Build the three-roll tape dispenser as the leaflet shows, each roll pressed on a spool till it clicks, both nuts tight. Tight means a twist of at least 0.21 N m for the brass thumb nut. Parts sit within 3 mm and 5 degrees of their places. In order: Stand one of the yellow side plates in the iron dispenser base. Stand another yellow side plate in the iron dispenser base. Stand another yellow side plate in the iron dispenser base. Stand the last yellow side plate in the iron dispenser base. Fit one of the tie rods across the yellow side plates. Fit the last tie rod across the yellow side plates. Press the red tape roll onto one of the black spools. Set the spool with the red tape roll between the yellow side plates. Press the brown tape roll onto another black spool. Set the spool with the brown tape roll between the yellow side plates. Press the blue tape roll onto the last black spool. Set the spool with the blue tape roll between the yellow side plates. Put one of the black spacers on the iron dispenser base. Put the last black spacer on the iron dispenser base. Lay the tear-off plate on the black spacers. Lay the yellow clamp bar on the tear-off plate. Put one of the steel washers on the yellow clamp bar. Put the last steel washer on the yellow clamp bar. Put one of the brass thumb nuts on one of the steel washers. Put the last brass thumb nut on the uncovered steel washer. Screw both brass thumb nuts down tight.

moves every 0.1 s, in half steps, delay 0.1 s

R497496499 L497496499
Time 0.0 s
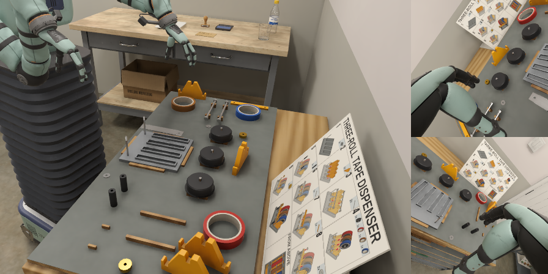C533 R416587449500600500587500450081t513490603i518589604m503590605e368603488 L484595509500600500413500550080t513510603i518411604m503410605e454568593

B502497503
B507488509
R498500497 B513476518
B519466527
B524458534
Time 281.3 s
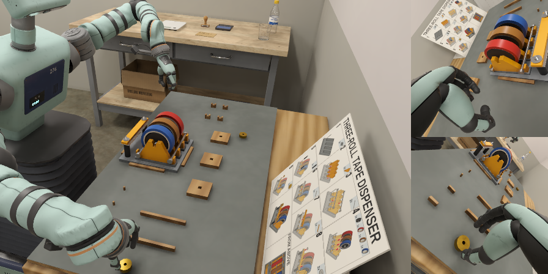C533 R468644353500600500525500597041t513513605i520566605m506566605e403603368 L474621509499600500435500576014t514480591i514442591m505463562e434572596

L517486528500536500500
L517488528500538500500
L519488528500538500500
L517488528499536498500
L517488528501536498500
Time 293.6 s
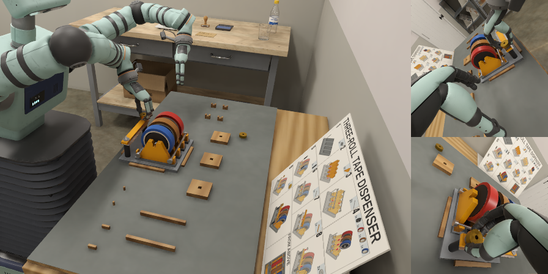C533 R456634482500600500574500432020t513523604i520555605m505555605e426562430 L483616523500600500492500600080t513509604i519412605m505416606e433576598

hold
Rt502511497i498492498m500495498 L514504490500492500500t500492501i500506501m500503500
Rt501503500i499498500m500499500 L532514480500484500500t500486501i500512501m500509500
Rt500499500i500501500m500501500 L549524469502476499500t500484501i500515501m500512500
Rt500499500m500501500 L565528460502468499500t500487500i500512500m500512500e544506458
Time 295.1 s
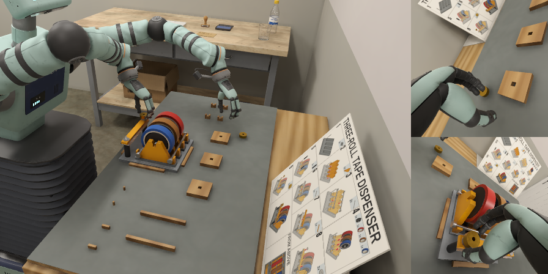C533 R456631481500600500574500432036t513515605i520564605m505563605e425559430 L529638496498600500426499568038t513485604i520435605m506433605e459584561

R495470462500478500500 L556524465501472496500
R495482449500468500500 L540518473501480496500
R496486443500466500500 L519508486501488496500
R495486441500466500500 L503500495
R494486443498464501500e486540404
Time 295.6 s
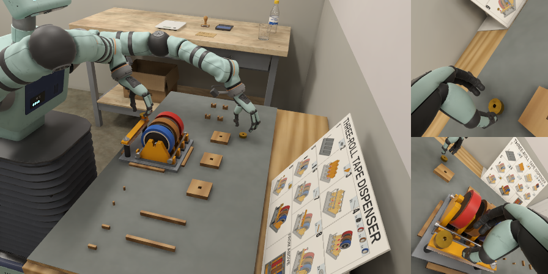C533 R456625471501600500587500451036t513515605i520564605m505563605e422558412 L543644488499600500413499549040t513487604i520434605m506434605e462591542

R494488443498464501500e480546406
R495488441500464500500e472548406
R496490443501466502500
R496488443500466500500
R496488443500464500500
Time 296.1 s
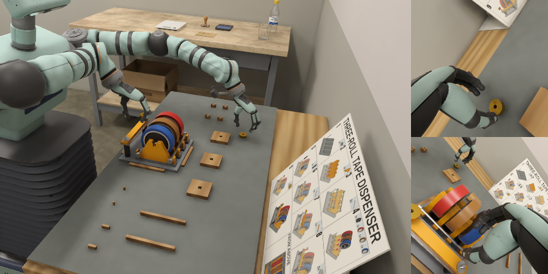C533 R455622455500600500599500483036t513515605i520564605m505563605e415569386 L543644488500600500413500549040t513487604i520434605m506434605e462591541

R496490443500464500500
R496492443500464500500
R496492443498466501500
R496492445498466501500
R496492445500464500500
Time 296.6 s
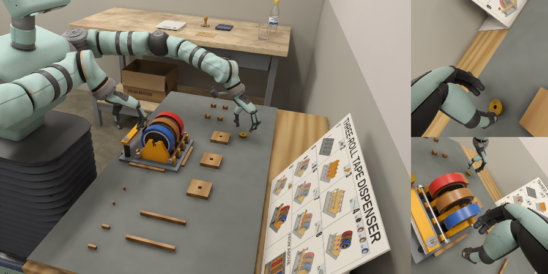C533 R454620439501600500598499517036t513515605i520564605m505563605e398578367 L543644488500600500413500549040t513487604i520434605m506434605e462591542

R496490445500464500500
R496492445500464500500
R496492445500464500500
R496492443498464501500
R496492443498464501500
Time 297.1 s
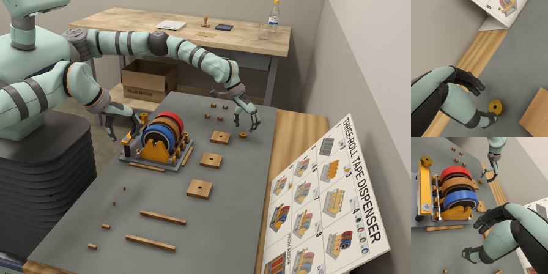C533 R454618423501600500587499550036t513515605i520564605m505563605e382582358 L543644488500600500413500549040t513487604i520434605m506434605e462591541

R496490445498464501500
R496492445498464501500
R497492447498466501500
R496492451500468500500
R495494462500474500500
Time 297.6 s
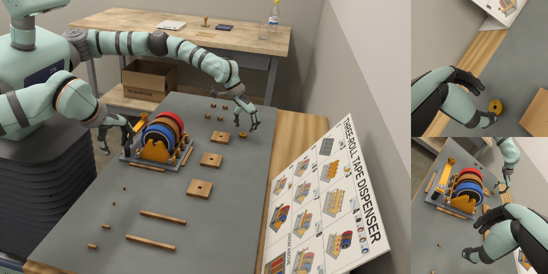C533 R453616407501600500566500576036t513515605i520564605m505563605e375584356 L543644488500600500413500549040t513487604i520434605m506434605e462591541

R496494474498482501500
R498494488498490501500
hold
hold
hold
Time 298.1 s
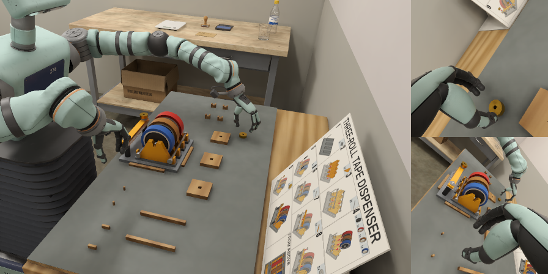C533 R453616401500600500553500585036t513515605i520564605m505563605e374585356 L543644488500600500413500549040t513487604i520434605m506434605e462591541

hold
R497498503
R497498505 L494496502
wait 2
R499496502
hold
L495502504
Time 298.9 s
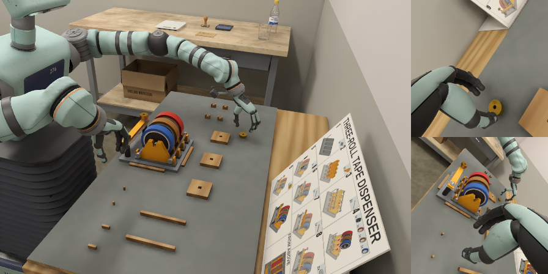C533 R453616401500600500554500584036t513515605i520564605m505563605e375585356 L543644488500600500413500549040t513487604i520434605m506434605e462591542

L495514506
L495522506499498502500
L497526505
L497526503500500500500
L494520502
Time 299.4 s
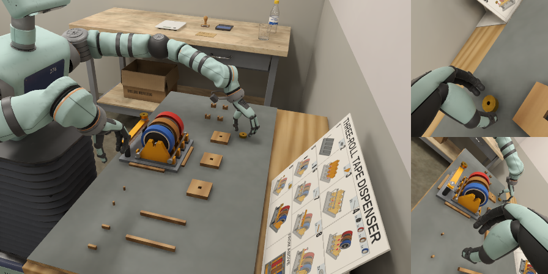C533 R453616401500600500554500584036t513515605i520564605m505563605e375585356 L543650489499600500412499548040t513487604i520434605m506434605e462593541

L494512502
L497504503
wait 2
Lt500498500i500502500m500502500
Lt500495500i500504500m500505500
hold
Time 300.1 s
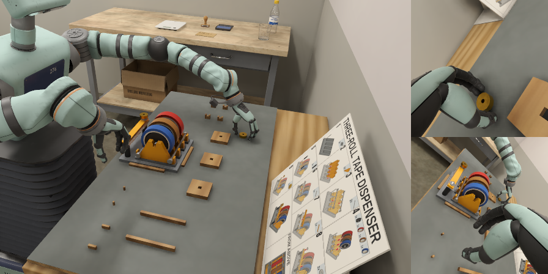C533 R453616401500600500554500584036t513515605i520564605m505563605e375585356 L543653489499600500412499548040t513487604i520434605m506434605e462595541

Lt500496500i500504500m500505500
Lt500496500i500504500m500505500
hold
Lt500497500i500504500m500505500
Lt500497500i500503500m500505500
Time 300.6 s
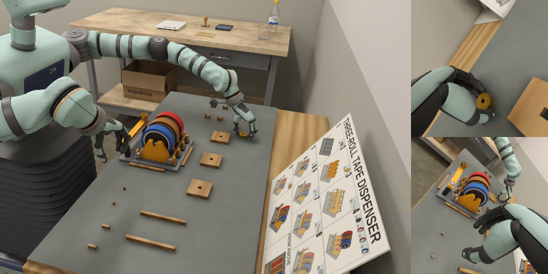C533 R453616401500600500554500584036t513515605i520564605m505563605e375585356 L543653489499600500412500548027t513481604i520440605m506442605e462595541

Lt500497500i500504500
Lt500501500i500503500m500499500
Li500503500
Lt500499500i500499501m500501500
Lt500493499i500501500m500505499
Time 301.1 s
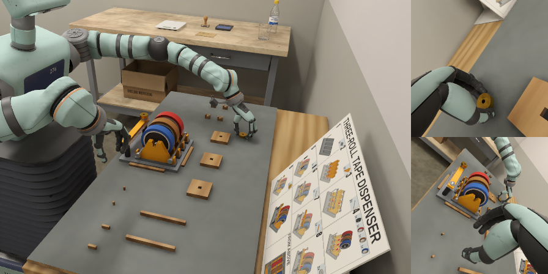C533 R453616401500600500554500584036t513515605i520564605m505563605e375585356 L543653489499600500412500548024t513481604i520444605m506443605e462595541

Lt501488498i500504499m500507498
Lt501487497
hold
L494494502t501488497i499505499m499507498
L494480502
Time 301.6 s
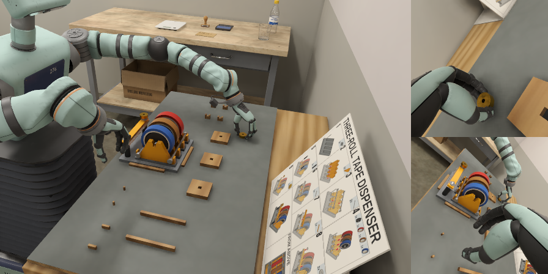C533 R453616401500600500554500584036t513515605i520564605m505563605e375585356 L543653489499600500412499548020t513478604i520444605m506445605e462595541

L494462502
L472452492500496500500e497458511
L444446479500492500500
L423446473500488500500t501487497i499506498m500507497
L411448468500486500500t501486496i499507498m500508497
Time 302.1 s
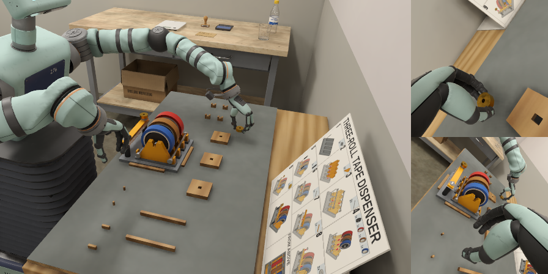C533 R453616401500600500554500584036t513515605i520564605m505563605e375585356 L537644486500600500411500546020t513478604i520444605m505446605e461585546

L409450467501486502500t501484496i499508498
L408450465501486502500
L408450463499486502500
L408450463501486502500
L408450465501486502500e474440474
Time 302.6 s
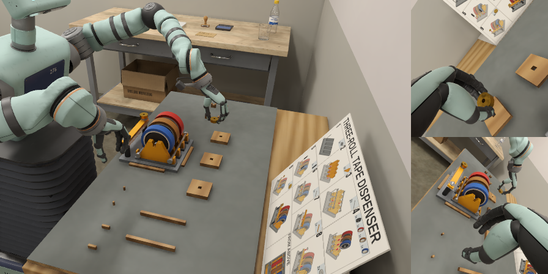C533 R453616401500600500554500584036t513515605i520564605m505563605e375585356 L513631476501600499406501533019t513478604i520445605m505446605e456567549

L408450465501486502500
L406454463501486502500
L403462462501484502500
L401472461501484502500
L401484461501484502500
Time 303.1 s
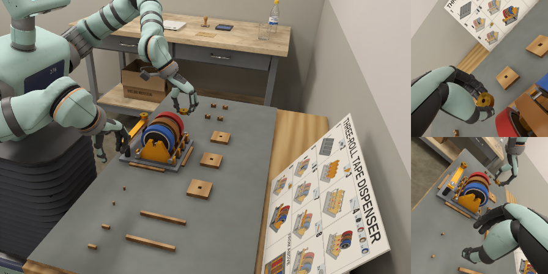C533 R453616401500600500554500584036t513515605i520564605m505563605e375585356 L488619466500600499402500520019t513478605i520445605m505446605e448551541

L401496461501484502500
L399504461501484502500
L401514461500486500500
L406524463500486500500
L421534471501488502500
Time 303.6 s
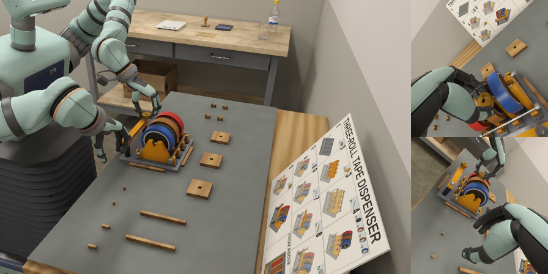C533 R453616401500600500554500584036t513515605i520564605m505563605e375585356 L461619455500600500400500505019t513478605i520445605m505446605e436540523

L441542478501490502500
L467540489
L489532499
L499516502t500487496i499506498m500507497
Lt500489497i499505498m500506497
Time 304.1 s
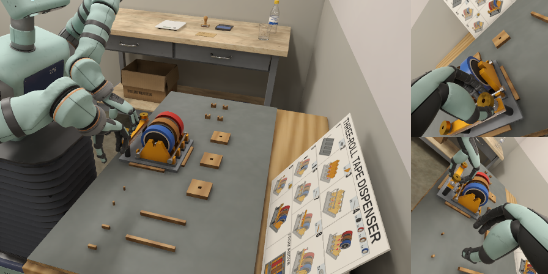C533 R453616401500600500554500584036t513515605i520564605m505563605e375585356 L448630449500600500400500498019t513478605i520445605m505446605e430542509

hold
L497496503m500506498
hold
L501500504
L504502505
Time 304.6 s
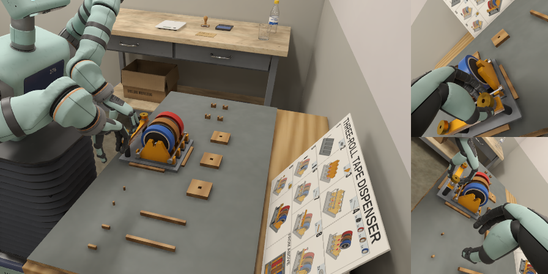C533 R453616401500600500554500584036t513515605i520564605m505563605e375585356 L448631449500600500400500498020t512478604i520445605m505446605e431542509

L502502506
L499502502
L497502503
L499502502
L499500502
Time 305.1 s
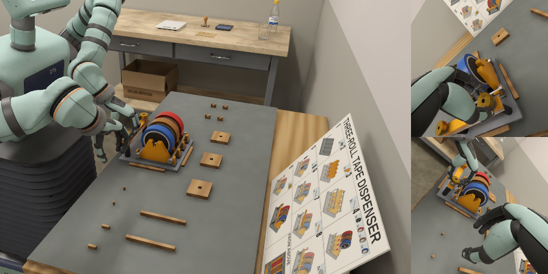C533 R453616401500600500554500584036t513515605i520564605m505563605e375585356 L449632450500600500400500498020t512478604i520445605m505446605e431543509

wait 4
L499498502
L501498502
hold
hold
L499498502
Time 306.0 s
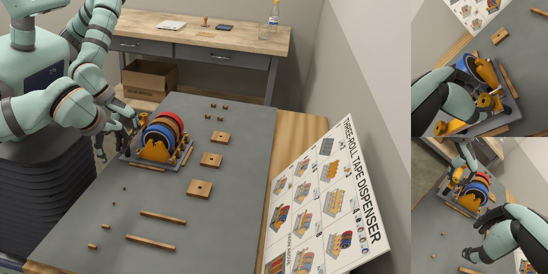C533 R453616401500600500554500584036t513515605i520564605m505563605e375585356 L449633450499600500400499498020t512478604i520445605m505446605e431543509

L499502502499502498500
L498502501499512498500
L498498499500526500500t501487496i500505499
L498500499500556500500t501486496m500507497
L498500501500582500500t501485496i499506499m500509497
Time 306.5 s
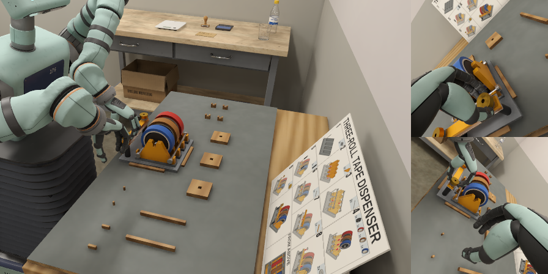C533 R453616401500600500554500584036t513515605i520564605m505563605e375585356 L449633449500600500401500514020t512478604i520445605m505446606e433544510

L498498501500594500500t502484495i499507498m500509496
L498500501500598500500
L496500501501600502500e557556585
L496498501499598502500
L496498501498594501500
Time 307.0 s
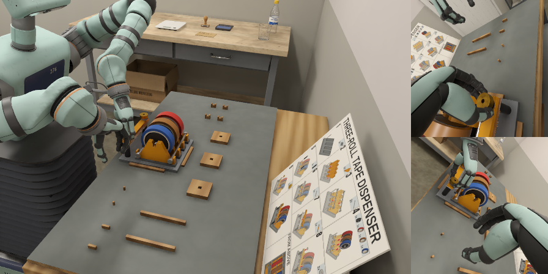C533 R453616401500600500554500584036t513515605i520564605m505563605e375585356 L449634449500600501441499581019t511478604i520445605m506446605e450555532

L496498501498592501500e536572544
L498498501498594501500t504484496i499506499e544604535
L498500501500596500500
L497498503501598502500
L494498502501600502500
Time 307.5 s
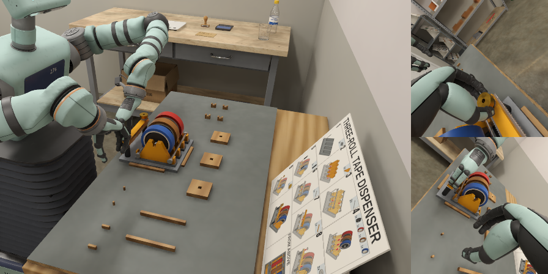C533 R453616401500600500554500584036t513515605i520564605m505563605e375585356 L449634449501600501535499594019t514478604i520445605m506446605e459575542

L494500502501598502500
L495500504500596500500
L495498504500566500500t500483495
L497498503500526500500
hold
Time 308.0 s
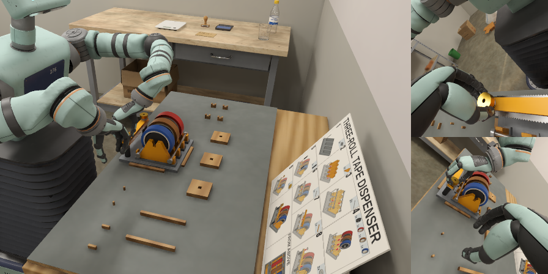C533 R453616401500600500554500584036t513515605i520564605m505563605e375585356 L448634449500600500590500544019t514478604i520445605m506447605e461590529

hold
Rt500501500i500499500 Lt500486496i499506498m499506498
Lt500494499i500502499m500503499
Lt500501500i500499500m500499500
hold
Lt500501500i500498500m500498500
Lt500502500i500497500m500498500
Lt500504500i500495500m500495500
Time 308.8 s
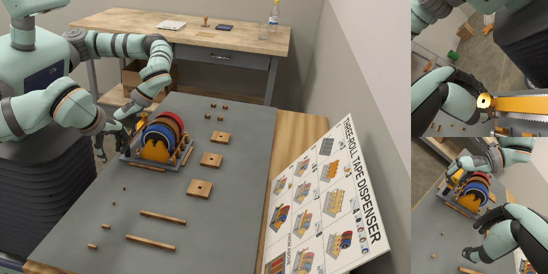C533 R453616401500600500554500584035t513516605i520563605m505563605e375585356 L448634449500600500590500544024t513481605i520443605m506445605e461590529

Lt500506500i500494500m500492500
Lt500503500m500494500
hold
hold
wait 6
R497500518
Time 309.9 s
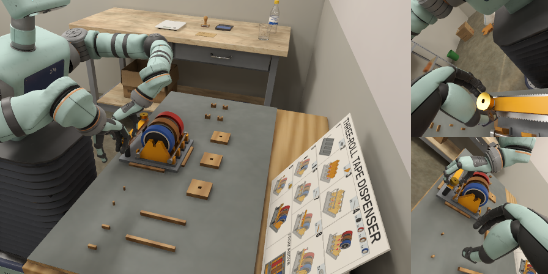C533 R453616401500600500554500584035t513516605i520563605m505563605e375585356 L448634449500600500590500544035t513485605i520437605m506438605e461590529

R494506537
R493512561 L497486503e501508496
R492516579 L497472505e501508496
R491520590 L502466520502500499500e501500510
R489522597 L508466539502496499500e503490532
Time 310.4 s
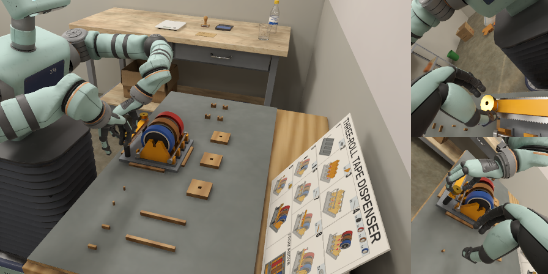C533 R451620416500600499554500584035t513516605i520563605m505563605e379586357 L448630450500600500590500543035t513485605i520437605m506437605e461591529

R488522600 L514480567500492500500e507494565
R490520599 L521496592500488500500e505502593
R491520597 L524504603500486500500e497506603
R491520590502500501500 L524506603501488502500e490506599
R491522567 L518510580501490502500
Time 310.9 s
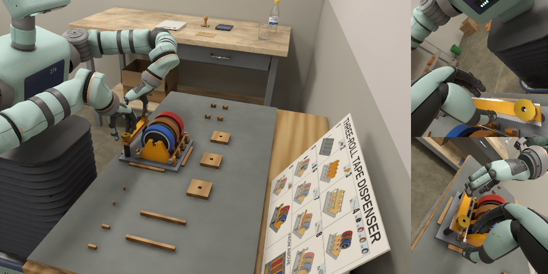C533 R449626442500600499554501584035t513516605i520563605m505563605e394589362 L454628471501600500585499552035t513485605i520437605m506437605e462590549

R494522542 L510514555502492499500
R495522518 L504518528
R497522505 L500522508
R498514501 L498516501
L498504501
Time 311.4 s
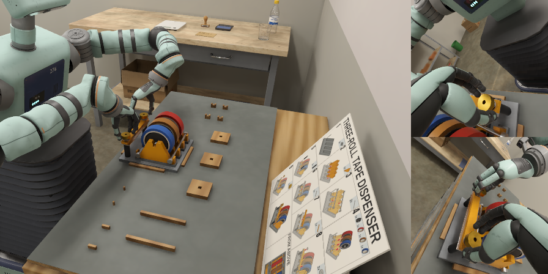C533 R448633450499600500554500584035t513516605i520563605m505563605e401593366 L456633482501600501583499556035t513485605i520437605m506437605e459592562

hold
hold
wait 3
R499498498 L499498498
hold
hold
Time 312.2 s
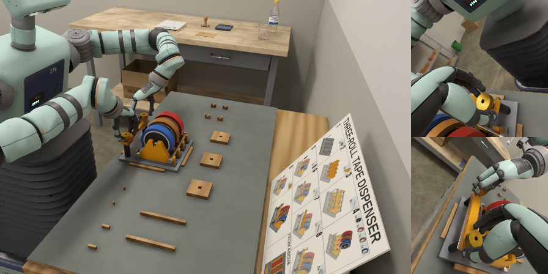C533 R449633450499600500554500584035t513516605i520563605m505563605e401594366 L456634481501600501583499556035t513485605i520437605m506437605e459593562

hold
R498496501499494498500t500501500 L496496501500494500500t500498500
R498496501499484498500t500505499i500498500m500498500 L498496501500482500500t500493499i500502500m500502500
R498498501500456500500t500502500 L498498501500448500500t500498500
R498498501500428500500t500504500 L499498502500414500500t500495500i500502500
R497496503500414500500t500509498i500495499m500496499 L499498502498398499500t500501500
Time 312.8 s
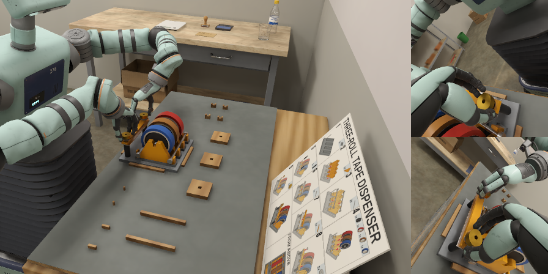C533 R448633449500600500539500592031t513518604i520562605m505562605e402595367 L456634481501600502570498571030t513481604i520438605m506439605e458592566

R497496503500412500500t500499500i500499500m500499500 L499496502498394499500
R499498502500412500500 L499496502498394499500
R499498502500412500500i500502501 L496496501498396499500
R498498501498412501500 L496496501498396499500
R498496501498418499500i500501500 L498496499498394499500
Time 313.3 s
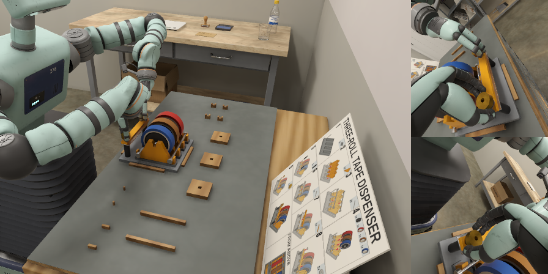C533 R448633450500600501458499591029t513518604i520560605m505560605e413601376 L456634482500600502480498598030t513482604i520439605m506439605e452582577

R498496501498450499500 L498496499499394498500e517454437
R498498499498484501500 L498496499499394498500
L497496497501394496500
L498496499501394496500
L500494500501394498500
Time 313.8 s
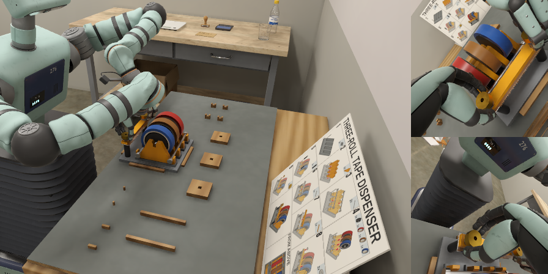C533 R448633450499600500427499568031t513518604i520561605m505560605e419599384 L456634482499600500411499545030t513482604i520439605m506439605e455569559

L498494501501402498500
L498494501503438497500
L499496502503478497500
hold
hold
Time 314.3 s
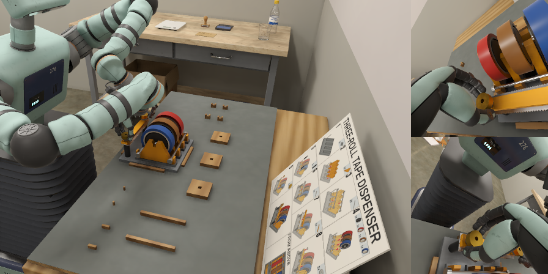C533 R448633449500600500427500568031t513518604i520561605m505560605e419599384 L456634481500600501405501470030t513482604i520439605m506439605e451555538

L498496501500500500500
hold
Rt500505500i500495500m500496500 Lt500496500i500505500m500505500
R498498501500502500500 L498498501500504500500
R499498502500506500500i500495500m500496500 L499498502500506500500t500496500m500505500
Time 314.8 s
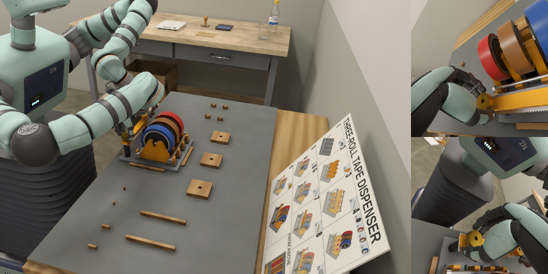C533 R448633449500600500427500568030t513518604i520560605m505560605e419599384 L456633481500600501405501469029t513482604i520440605m506440605e450555537

R499496502500508500500t500499500i500495500m501496500 L499498502500506500500t500496500i500505500m499500500
R496496501500510500500i500495500m501496500 L498498501500510500500t500501500i500505500m500499500
R496498501499514498500i500499500m500498500 L498496501500514500500t500499500i500501500m500501500
R499498502499536498500t500507499i500498499 L498498501500536500500t500494499i500502499m500504499
R498496501500570500500t501512497i499496498m499497498 L496498501500570500500t500491499i499503499m500505499
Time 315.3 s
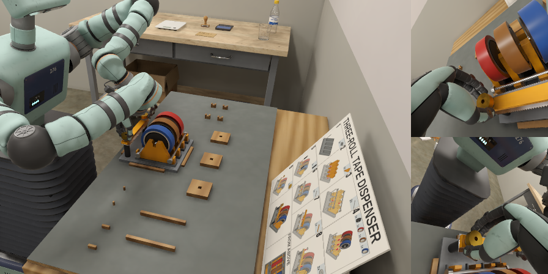C533 R448633450500600500433500574024t513518605i520554606m506555605e418600382 L457633481500600501402501478024t513480605i520444606m505443605e451556540

R500498500500592500500t501516497i499493498m500495498 L496498501501592502500t500493499m500503499
R500496500500600500500t501513497m500494497 L499498502499600502500t499493498m500504499
R500496500502602499500i499493498m500493497 L499498502498602501500t499493498i500504499m500505498
R500496500502602499500i499492498 L499498502498602501500t499491497m500506498
R500496500500600500500 L499498502498602501500t499490497i500505498
